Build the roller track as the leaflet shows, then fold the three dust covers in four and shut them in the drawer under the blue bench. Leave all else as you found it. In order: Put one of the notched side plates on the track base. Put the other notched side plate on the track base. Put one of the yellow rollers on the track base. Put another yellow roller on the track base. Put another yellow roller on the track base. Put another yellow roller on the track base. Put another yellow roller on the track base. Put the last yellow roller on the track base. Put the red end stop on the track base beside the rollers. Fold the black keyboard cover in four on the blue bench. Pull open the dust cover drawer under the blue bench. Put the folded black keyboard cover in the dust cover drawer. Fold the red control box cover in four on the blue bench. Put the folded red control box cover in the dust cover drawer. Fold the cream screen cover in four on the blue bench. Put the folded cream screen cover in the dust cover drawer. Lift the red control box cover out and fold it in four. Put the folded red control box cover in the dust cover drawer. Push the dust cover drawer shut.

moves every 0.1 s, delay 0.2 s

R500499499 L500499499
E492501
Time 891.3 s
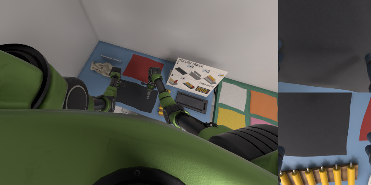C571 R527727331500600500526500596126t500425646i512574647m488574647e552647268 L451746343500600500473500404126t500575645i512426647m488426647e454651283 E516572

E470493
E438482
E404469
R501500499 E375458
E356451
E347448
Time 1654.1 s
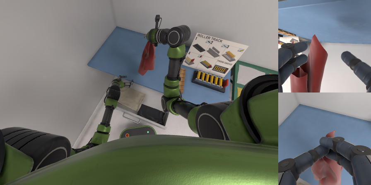C566 R518607389492557582600500510000t500498640i512501643m488507645e547645296 L479688363558549564426500567053t500536646i512465646m488465647e442655229 E491566

L532509512503495497500t500499500
L532510512503494498500i500501500
L532510512503494498500
L532510512503494498500t500496500i500503500m500503500
L530509511503495497500t500499500i500501500m500501500
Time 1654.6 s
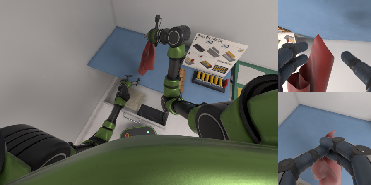C566 R518607389492557582600500510000t500498640i512501643m488507645e547645296 L491692368555545571421500561052t500535646i512466646m488466647e443656236 E491566

L523506508
L513503504
hold
hold
hold
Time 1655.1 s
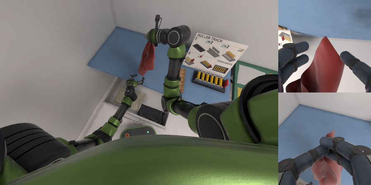C566 R518607389492557581600500510000t500498640i512501643m488507645e547645296 L500695372552541575418501557050t500534646i512467647m488467647e447655244 E491566

L502501503
L505502507
L507504510
L508504511
L507505511
L507504511i500501500m500501500
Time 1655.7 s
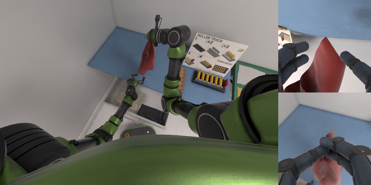C566 R518607389492557582600500510000t500498640i512501643m488507645e547645296 L502695374552541575418501557050t500534646i512467647m488467647e448655246 E491566

L507504511
L508504512
L508504512
L508505511
L506503508
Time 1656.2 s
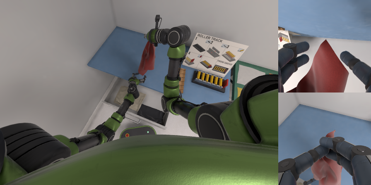C566 R518607389492557582600500510000t500498640i512501643m488507645e547645296 L504697378552541575418501557049t500534646i512468647m488468647e451654252 E491566

hold
hold
hold
hold
hold
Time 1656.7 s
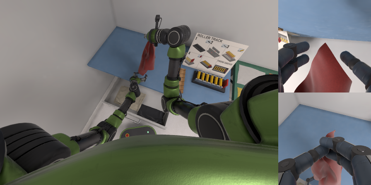C566 R518607389492557582600500510000t500498640i512501643m488507645e547645296 L507699381552541575418501557049t500534646i512468647m488468647e453653255 E491566

Lt500497500i500502500m500502500
Lt500489498i500508499m500508499
Lt500496499i500503499m500503499
Lt500488497i500510498m500510498
Lt500500501i500501500m500501500
Lt500494499i500505500m500505500
Lt500502501i500498501m500499501
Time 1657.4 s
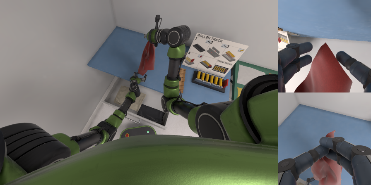C566 R518607389492557582600500510000t500498640i512501643m488507645e547645296 L507699381552541575418501557035t500526644i512474645m488474646e453653255 E491566

Lt500493498i500505499m500505499
Lt500502502i500500501m500501501
Lt500496499i500504499m500504499
Lt500501502i500501501m500501501
Lt500496499i500503499m500503499
Lt500488496i500509498m500510498
Lt500498500i500501500m500501500
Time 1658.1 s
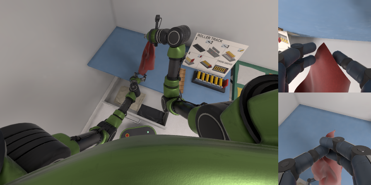C566 R518607389492557582600500510000t500498640i512501643m488507645e547645296 L507699381552541575418501557024t500520644i512479646m488479646e453653255 E491566

Lt500494498i500505499m500505499
Lt500504502i500497501m500498501
Lt500494498i500505499m500505499
Lt500487495i500511497m500511497
Lt500478489i500518493m500518493
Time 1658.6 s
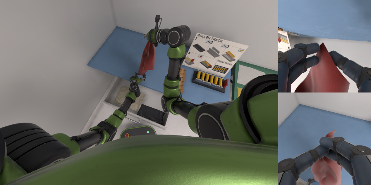C566 R518607389492557582600500510000t500498640i512501643m488507645e547645296 L507699381552541575418501557013t500514643i512484645m488485645e453653255 E491566

Lt500481490i500517493m500517493
Lt500485492i500514494m500515493
hold
Lt500485492i500514494m500515493
hold
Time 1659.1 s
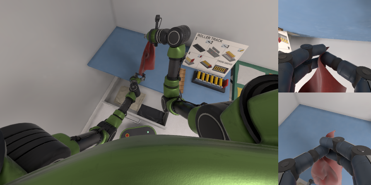C566 R518607389492557582600500510000t500498640i512501643m488507645e547645296 L507699381552541575418501557000t500502638i512494642m488494643e453653255 E491566

Lm500516493
Lt500484491i500515493
hold
Lm500517492
Lt500483490i500516492
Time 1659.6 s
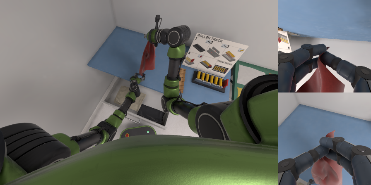C566 R518607389492557582600500510000t500498640i512501643m488507645e547645296 L507699381552541575418501557000t500502639i512494643m488494643e453653255 E491566

hold
hold
Lm500517491
hold
hold
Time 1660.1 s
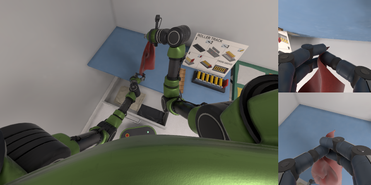C566 R518607389492557582600500510000t500498640i512501643m488507645e547645296 L507699381552541575418501557000t500502640i512494643m488494644e453653255 E491566

hold
hold
hold
hold
R506499498 L495490497500500501500
R512500498500501500500 L490482495499501503500
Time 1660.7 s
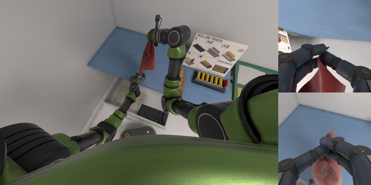C566 R518607389492557582600500510000t500498640i512501643m488507645e547645296 L507699381552541575418501557000t500502640i512494643m488494644e453653255 E491566

R518501498 L485475494498502504500
R520501498499502500500 L484472493497502504500
R520501498 L483471492497502504500
R521501498499502500500 L483470493497502505500
R520501498 L483471493498503505500
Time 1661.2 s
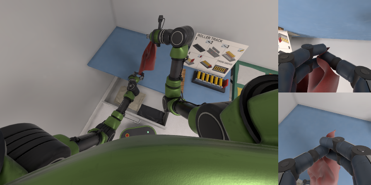C566 R522607389493558581600500509000t500498640i512501643m488507645e549646296 L503693380552544573418499558000t500502640i512494643m488494644e451654252 E491566

R521501498500502500500 L484471493498503505500
R521501498500502501500 L484471492498503504500
R522502498499502501500 L485470491497503504500
R523504497 L486469489497503505500
R524506497498502500500 L488467488497504505500
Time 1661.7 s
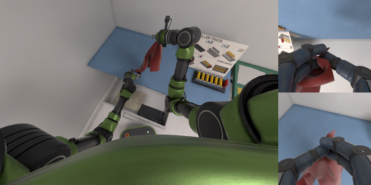C566 R530608389494558581600500506000t500498640i512501643m488507645e552646295 L497682378551550570421496561000t500501640i512494643m488494644e448655248 E491566

R527508496498502499500 L489466486497504505500
R528509496498502499500 L491464484497505505500
R530511496498502499500 L492463483497505505500
R530511496498502499500 L493463483497505505500
R531512495498502499500 L492463483497505505500
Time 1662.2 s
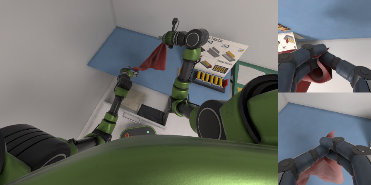C566 R540611388496560580600501504000t500498640i512501643m488507645e556647294 L492670373551556565424494565000t500501640i512494643m488494644e447655246 E491566

R531512495497503499500 L492463483497505505500
R531512495 L492463482497505505500
R530511496497502500500 L493463482497505505500
R528511496498502500500 L495465482497505505500
R527511495498502500500 L497467481497504505500
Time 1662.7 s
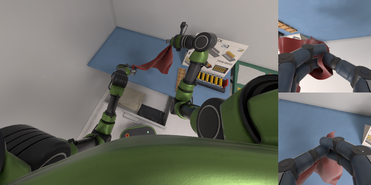C566 R552616387499563578600500501000t500498640i512501643m488507645e560648291 L489656367551562560429491570000t500501640i512494643m488494644e446655246 E491566

R524510494498502499500 L501470480497504504500
R521509494497502499500 L505472479498503504500i500516492
R519509494 L508474479498502504500
R518509494497502500500 L510476479498502504500
R518509494 L511477479498502504500
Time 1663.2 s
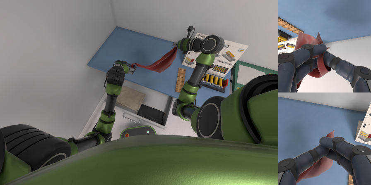C566 R563620385501565576600500499000t500498640i512501643m488507645e563649288 L488643359550568554433490574000t500501640i512494643m488494644e447655248 E491566

R517508494498501500500 L511477478498502504500
R517508494498501500500 L511477478499502504500
R516508493497501500500 L511477478499502504500
R517509493 L512478478498502503500
R516508494497501500500 L511478479498502503500
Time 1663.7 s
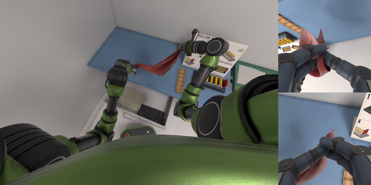C566 R570624384502567574600500497000t500498640i512501643m488507645e565649287 L493634352547571552436488576000t500501640i512494643m488494644e450654251 E491566

R512506495 L508484484
Lm500518491
L501496495
hold
Li500516492
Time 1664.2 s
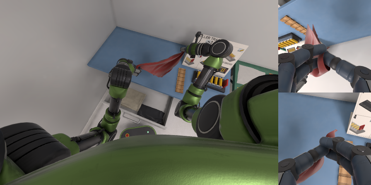C566 R576627382503570572600500496000t500498640i512501643m488507645e567649286 L496627345545574549438487577000t500501640i512495643m488494644e453654255 E491566

hold
hold
hold
hold
hold
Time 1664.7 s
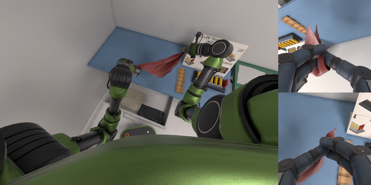C566 R576627382503570572600500496000t500498640i512501643m488507645e567649286 L497627345546574549438487577000t500501640i512495643m488494644e454653255 E491566

R498498499
hold
hold
R499499498
hold
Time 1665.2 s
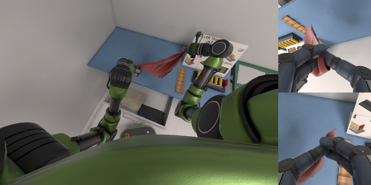C566 R576627382503570572600500496000t500498640i512501643m488507645e567649286 L497627345546574549438487577000t500501640i512495643m488494644e454653255 E491566

hold
hold
hold
hold
hold
hold
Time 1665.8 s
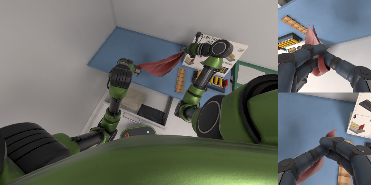C566 R576627382503570572600500496000t500498640i512501643m488507645e567649286 L497627345546574549438487577000t500501640i512495643m488494644e454653255 E491566

hold
hold
hold
hold
hold
hold
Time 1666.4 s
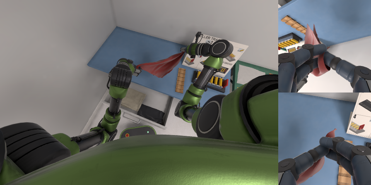C566 R576627382503570572600500496000t500498640i512501643m488507645e567649286 L497627345546574549438487577000t500501640i512495643m488494644e454653255 E491566

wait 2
R499500499 L499501499
R499505499e500507500 L499506499e500507501
R499514499e500516500 L499515499e500515501
R499524499e499524499 L499524498e500524500
R499532499e498529497 L499532498e498529497
R499533499e498531496 L499533499e498530497
R499531498e499530498 L499531499e499530498
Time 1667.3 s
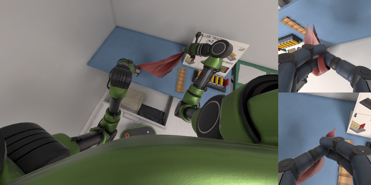C566 R577626382504570572600500495000t500498640i512501643m488507645e567648286 L498626346546574549439487578000t500501640i512495643m488494644e454652256 E491566

R499528498e499529499 L499529499e500529500
R499527498e500529500 L499528498e500529500
R499527499e500529500 L499528498e500529501
R499527499e500529501 L499528499e501529501
R499523499e501528503 L499524499e502528504
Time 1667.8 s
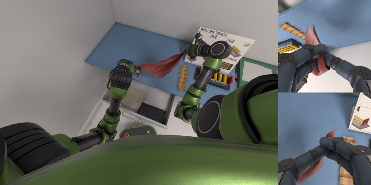C566 R579631378503570572600500497000t500498640i512501643m488507645e571652281 L501631341545574550437487577000t500501640i512495643m488494644e458656249 E491566

R499516499e502522504 L499516499e503522506
hold
hold
hold
hold
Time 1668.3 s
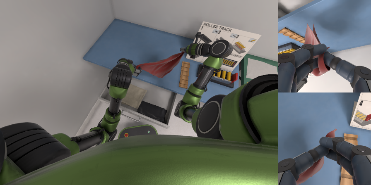C566 R578625382504570572600500495000t500498640i512501643m488507645e568647286 L498625346546574549439487578000t500501640i512495643m488494644e454651256 E491566

hold
hold
R506505502 L505506502500500502500
R512510504 L512511504500500504500
R517515507 L517515506500500505500
R519517508499500500500 L519516507500501506500
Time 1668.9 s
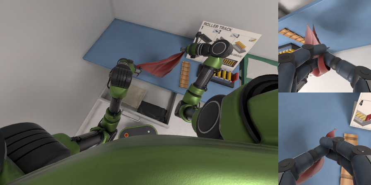C566 R578627383504570572600500495000t500498640i512501643m488507645e567649286 L498628346546575549439486578000t500501640i512495643m488494644e454653257 E491566

R518517508 L519517508500501506500
R517517508 L517517509500501505500
R512517510 L513517510500500505500t500483489
R507516512 L507517512500500505500
R501516515 L501517515500500505500
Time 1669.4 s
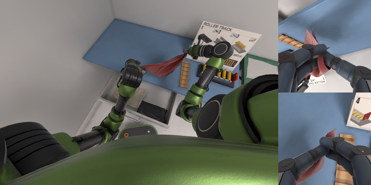C566 R585634386504570571600500495000t500498640i512501643m488507645e569649286 L506634350540578548441482579000t500501640i512495643m488494644e456653257 E491566

R496516517 L496517517500501505500
R492516518 L493516518500501504500
R490516518 L491516519499501504500
R490516518 L490516519499500504500
R490516519 L490517519499500505500
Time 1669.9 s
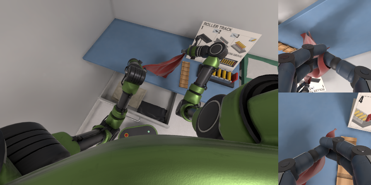C566 R585641393504571571600500495000t500498640i512501643m488507645e569648287 L506641356535581548443478579000t500501640i512495643m488494644e457652259 E491566

R490517519 L490517518500500505500
R490517518 L490518518500501505500
R490518517 L491518517500501504500
R490518517 L490518517499501504500
R490518517 L491519517499501504500
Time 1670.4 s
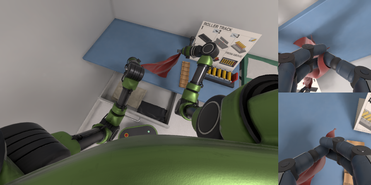C566 R582648400504571571600500495000t500498640i512501643m488507645e567648289 L502648364530583546445476580000t500501640i512495643m488494644e457652261 E491566

R491519517 L491519517499501504500
R491519516 L491519517500501504500
R491519516 L491519517500501505500
R490519516 L491519516500501505500
R491519517 L491519517499501505500
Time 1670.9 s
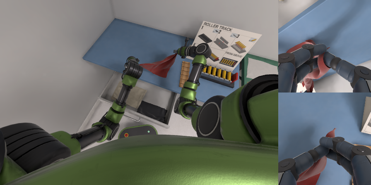C566 R578656407504571571600500495000t500498640i512501643m488507645e566647291 L499656371526586545447474581000t500501640i512495643m488494644e457651263 E491566

R491518517 L491519517499501504500
R491518517 L491519517499501504500
R491519516 L491519517500502504500
R491519516 L490519516500501504500
R490518516 L491519516500501505500
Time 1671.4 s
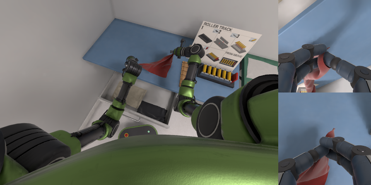C566 R575663414504571571600500495000t500498640i512501643m488507645e565646294 L496664378521588543450472582000t500501640i512495643m488494644e457650266 E491566

R490518517 L491519517499501505500
R491519517 L491519517499501505500
R491519517 L491519517499501504500
R491519517 L491519517499501504500
R490518516 L491519517499502504500
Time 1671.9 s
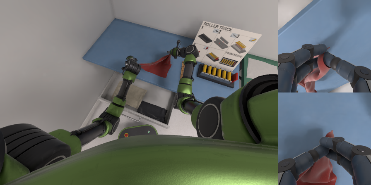C566 R572671421504571571600500495000t500498640i512501643m488507645e565644298 L492671385516589542453470583000t500501640i512495643m488494644e457649270 E491566

R491518516 L491519517499502504500
R491518517 L491519517499502503500
R491519517 L491518517499502503500
R490518517 L491519517498503503500
R490518516 L491518517498503503500
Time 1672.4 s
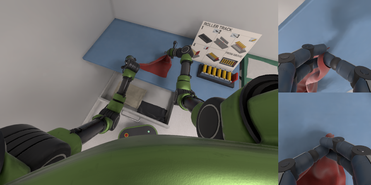C566 R569679428504571571600500495000t500498640i512501643m488507645e564641303 L489679392513591540457469585000t500501640i512495643m488494644e458647274 E491566

R491518517 L491519517498502503500
R491518517 L490519517498502503500i500516492
R491517516 L491518516498502503500
R493513510 L493513511
hold
